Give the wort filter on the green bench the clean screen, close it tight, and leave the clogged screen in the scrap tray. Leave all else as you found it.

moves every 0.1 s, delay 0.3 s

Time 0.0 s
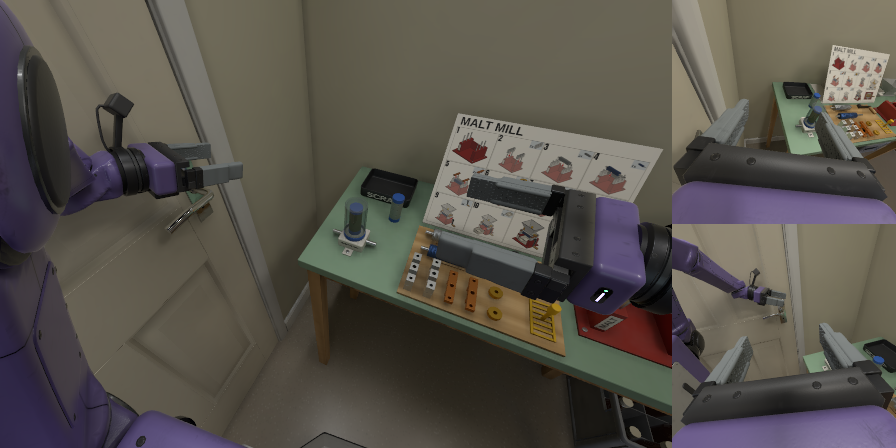C546 R532551301418513555555497583094e630555206 L449570357563532571576497435094e465510266

hold
R500497500 L500497500
R500490500e500491500 L500490500e500491500
R500481500e500481500 L500481500e500482499
R500473500e500474500 L500472500e500474499
R500470499e499472500 L500470499e500473498
R500472500e500473500 L500472500e500473499
R500478500e501476500 L500479500e499474503
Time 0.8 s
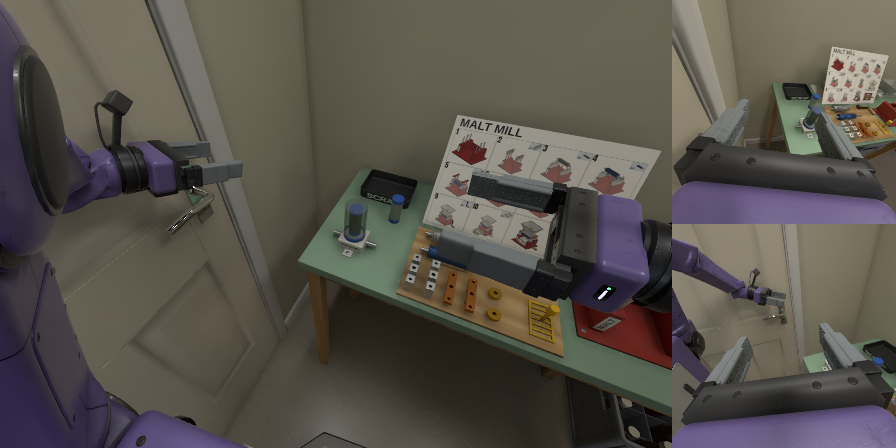C546 R532550301418513555555497583094e630554206 L449570357563532571576497435094e465508266

R500488500 L500488500e499483504
hold
hold
hold
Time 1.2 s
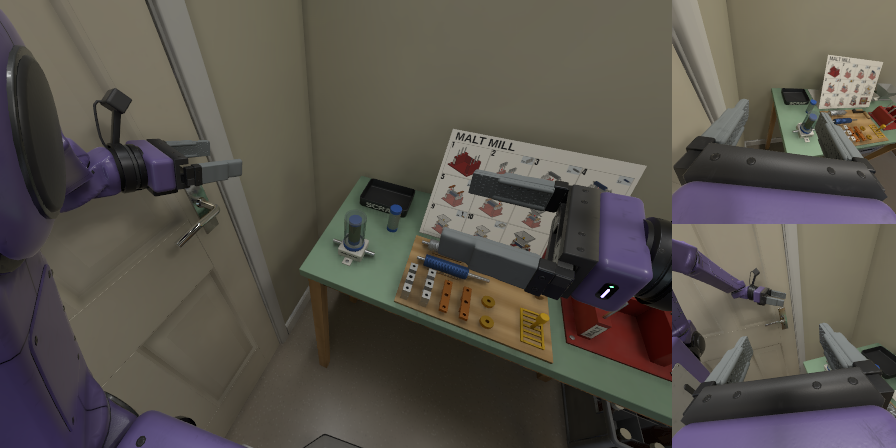C546 R532550301418513555555497583094e630554206 L449570357563532571576498435094e465509266

hold
hold
hold
R500499501
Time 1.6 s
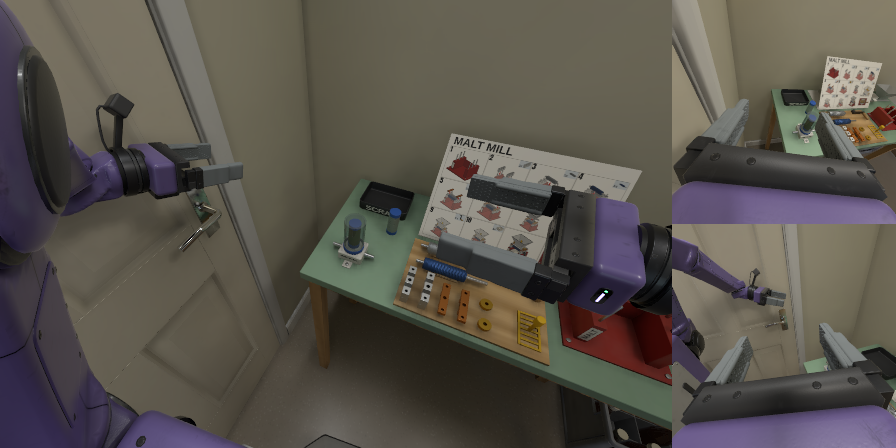C546 R532551301418513555555497583094e630555206 L449571357563532571576497434094e465510266

R500498503501500501500
R501495506503501503500
R502493509504502504500
R505491514506503506500
R507490518507505506500e502503508
R511490523507507507500e502504510
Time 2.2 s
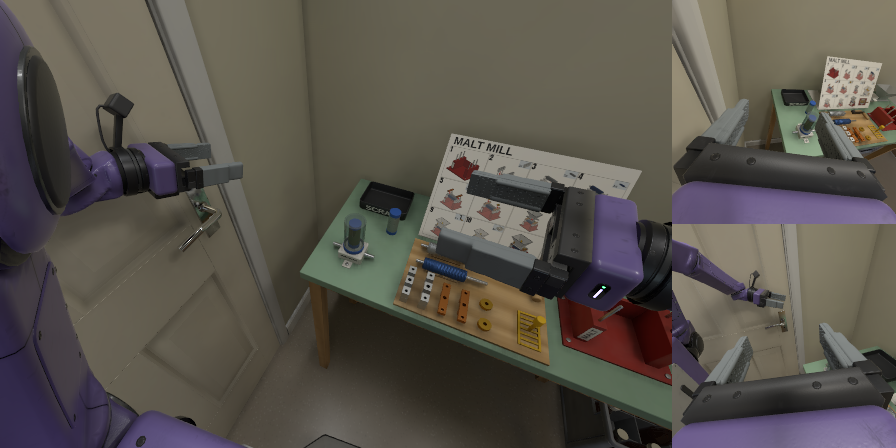C546 R532549302418510556556497583094e630556207 L449571357563532571576497435094e465510266

R515492528507510507500e502504511
R521496533506513506500e503508513
R526502538505516505500
R531510541503518503500e504513514
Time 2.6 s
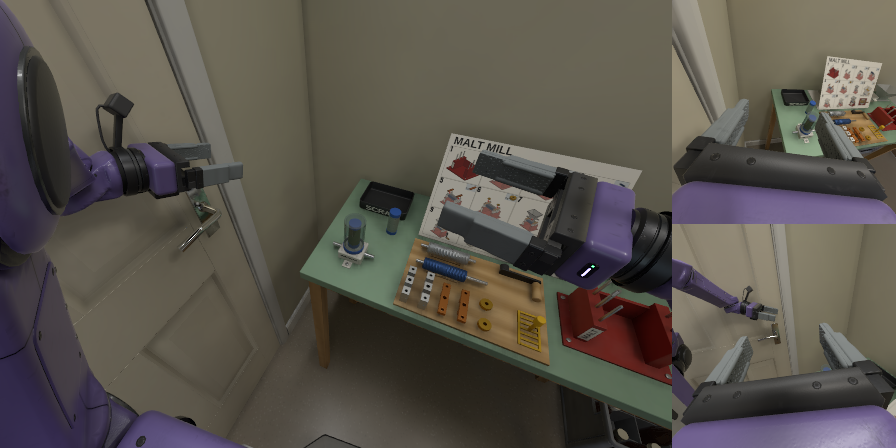C546 R535546310422499563562495578094e631557211 L449570357563532571576497435094e465510266

R535519543500520500500e503515516
R538532542496521496500e503516514
R540543539491521493500e503518513
R539555534487519490500e503519511
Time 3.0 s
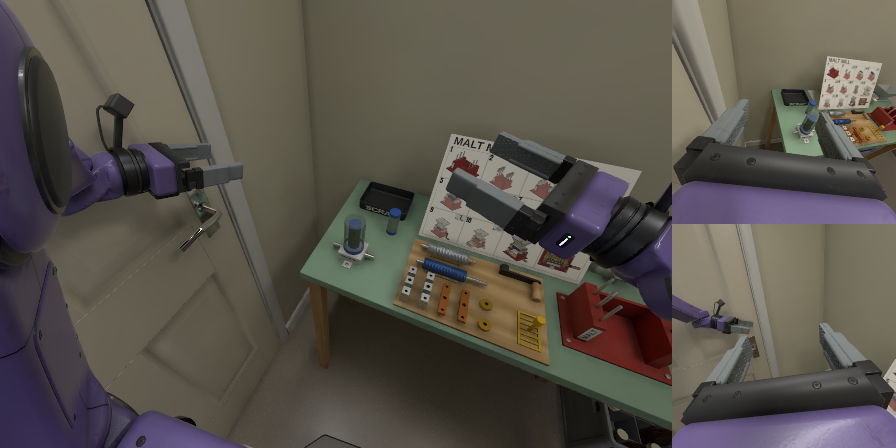C546 R544547322434492575575495566094e632560214 L449571357563532571576497435094e465509266

R537564527483516488500e503522510
R533572519480511486500e501521510
R527575509477507485500e502522507
R521576500476502485500e501521506
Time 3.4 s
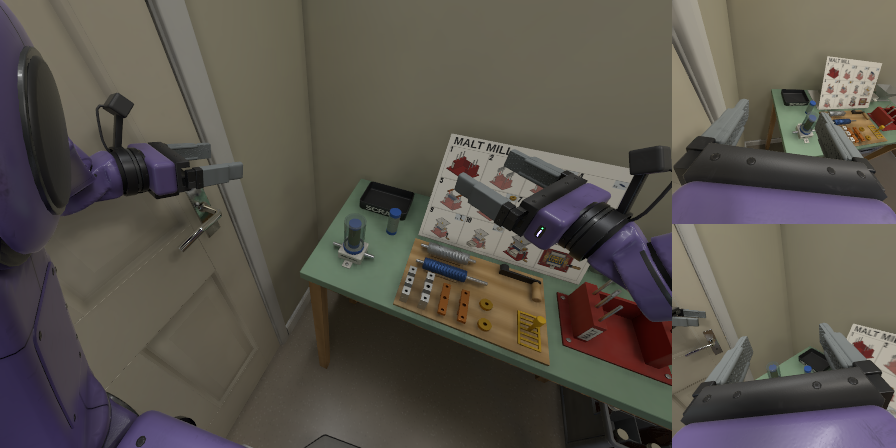C546 R557563335454506588588493547094e633565219 L449570357563532571576497435094e465509266

R514574491476497486500e501519504
R509570485476493488500e501517503
R503563479478490490500e500517501 Le500501498
R500554477480488493500e499517501
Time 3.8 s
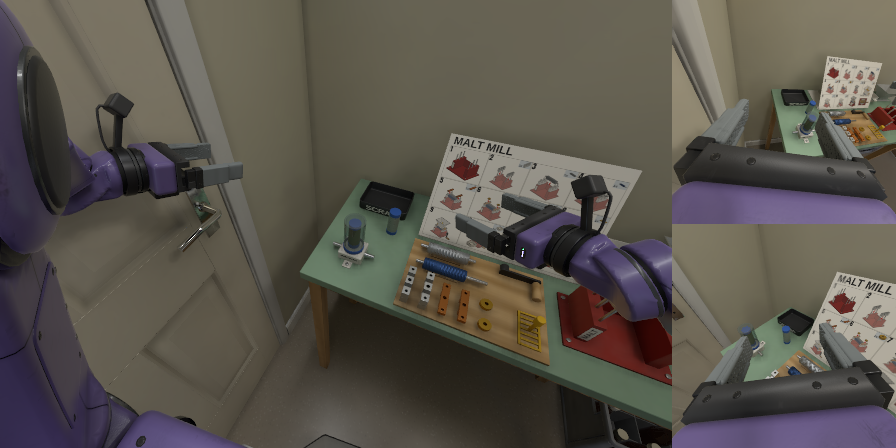C546 R566588338464536586590490542094e633573222 L449570357563532571576497435094e465510266

R497545476483487495500e500513499
R496536477486488497500e499512499
R495528480489490498500e499510500
R495520484491492500500e500507499
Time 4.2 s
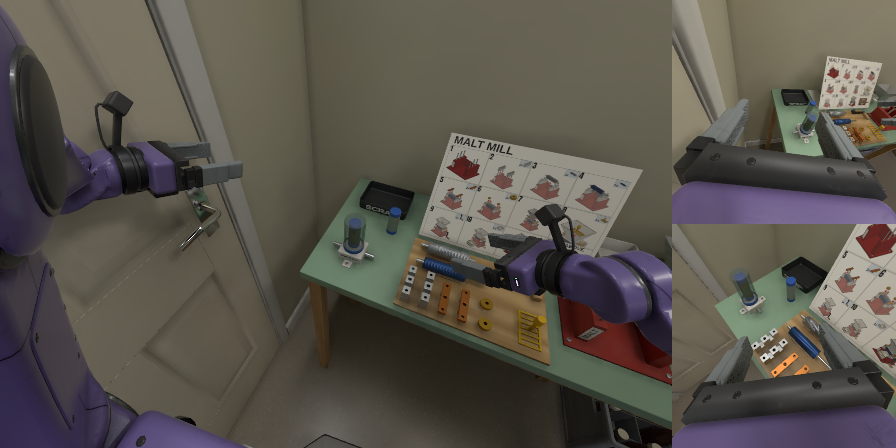C546 R568612330459563566582493557094e633580222 L449570357563532571576497435094e465509266

R497513489494494500500e500505499
R498506494
hold
hold
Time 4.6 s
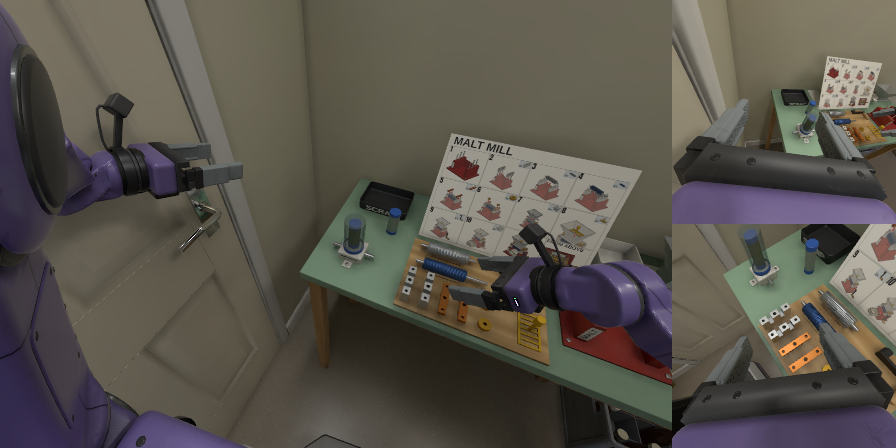C546 R566620325454570555576499565094e633583222 L449570357563532571576497435094e465509266

R500500500
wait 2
L500501500
L503503501500502502500
L507509502500504504500
L514515502500508507500e499502508
L520523503501511509500e497502511
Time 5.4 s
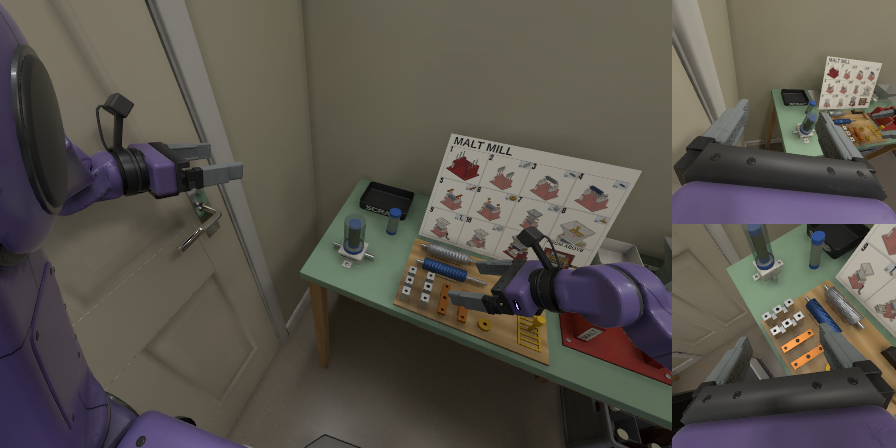C546 R566621324453571553575500567094e633584221 L449571357563532571576497434094e465509266

L527528502502516512500e495503513
L532535501503520514500e496504517
L539540499504524516500e496505520
L544545496506528516500e495507523
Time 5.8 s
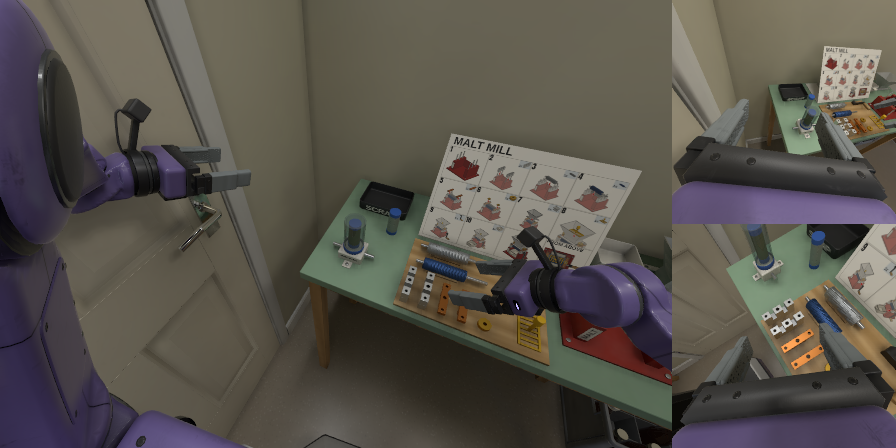C546 R566621324453571553575500567094e633584221 L453575357566537566570503429094e465510268

L550548492508532516500e494508525
L555550486511537516500e494510527
L559550479514542514500e494511528
L562548470517548512500e494513529
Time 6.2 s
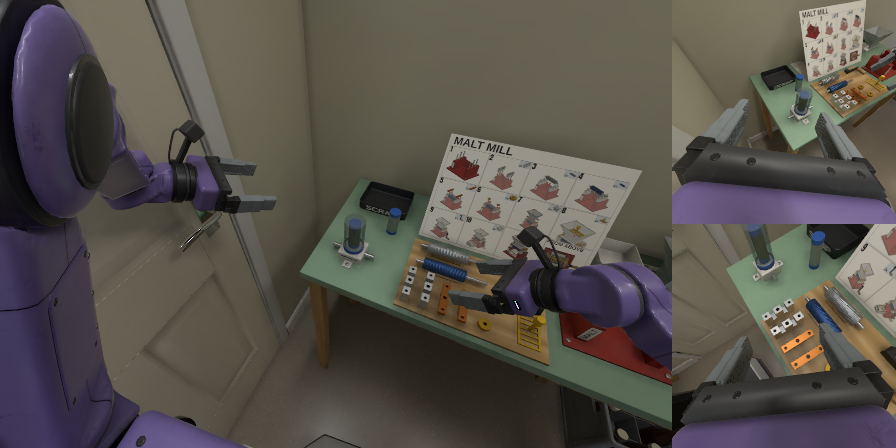C546 R566621324453571553575500567094e633584221 L468590357575548546542519411094e463513278

L564545462521553507500e493516530
L564540455525557503500e493517529
L563535451529559496500e492519530
L562527448532560490500e492521530
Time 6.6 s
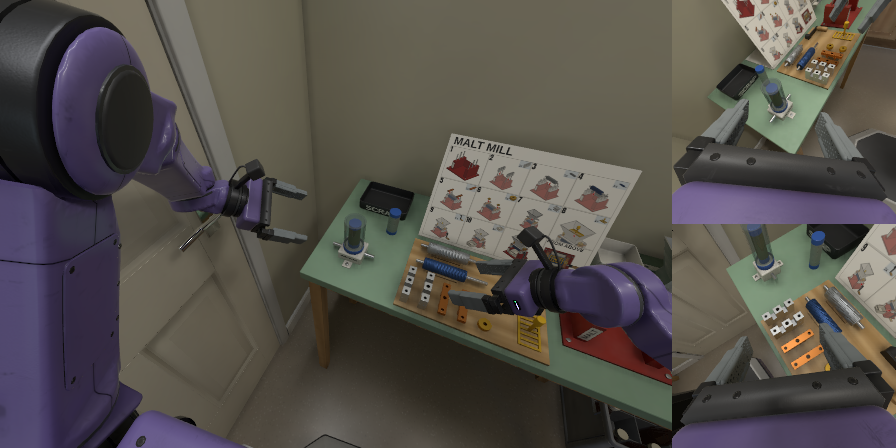C546 R566621324453571553575500567094e633584221 L486606351581555519498536407094e461516285

L561520448535560482500e491523530
L559511450538559475500e491524529
L555503452541558469500e490525527
L546497451543560463500e491525524
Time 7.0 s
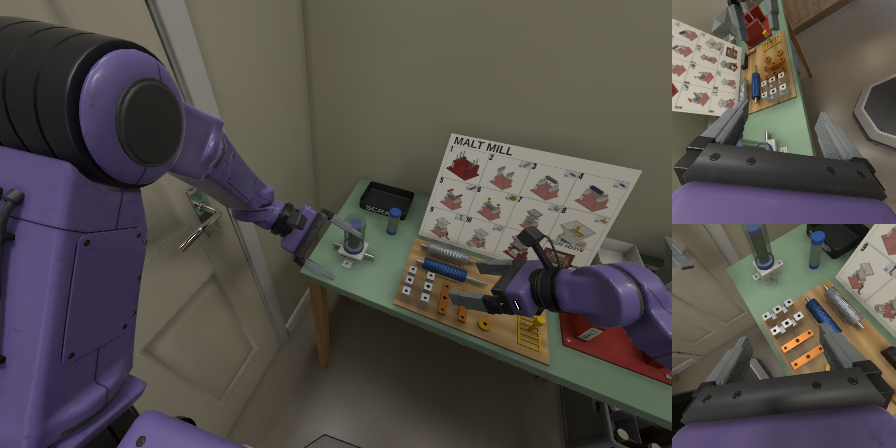C546 R566621324453571553575500567094e633584221 L509619335581555480444563446094e459522295

L530495447544566459500e493523521
L512497446545573455500e496522518
L497500452545577452500e498520515
L489503465543578450500e499519513
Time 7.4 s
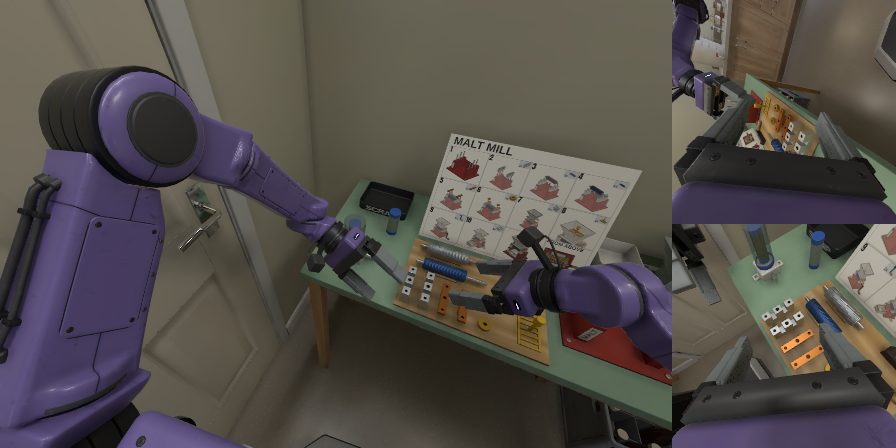C546 R566621324453571553575500567094e633584221 L530621316569546444467589532094e455533306

L487504481539576449500e499518512
L489505497536574450500e500518511
L492506511533572453500e500518510
L496505523531569456500e499517509
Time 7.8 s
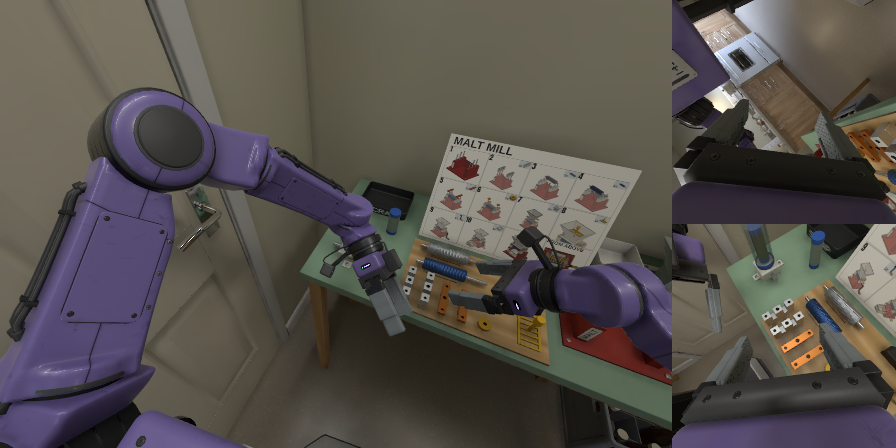C546 R566621324453571553575500567094e633584221 L530621300533554422561550561094e454539311

L499503532529566460500e498516508
L503500539527562465500e498516508
L505497544526557470500e497514507
L507494548525553475500e498513506
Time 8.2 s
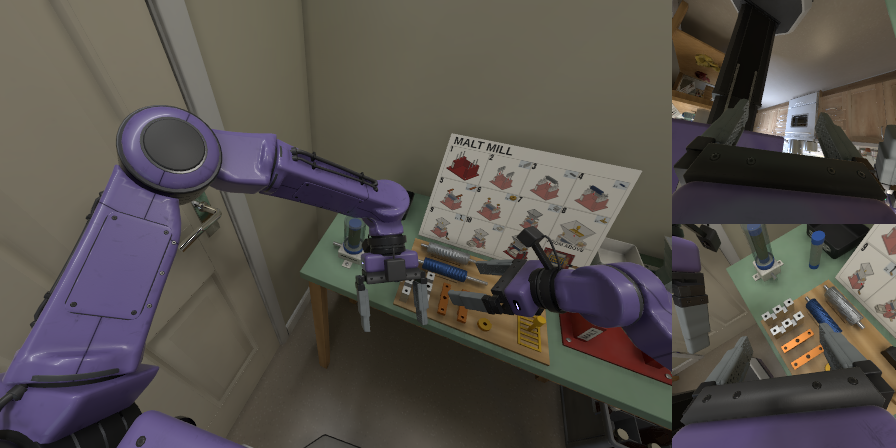C546 R566621324453571553575500567094e633584221 L527623304504574433599487492094e454546315

L507492549523548479500e497511505
L507489548522543484500e497512505
L506488546520538488500e497510504
L505487542519532491500e497509504
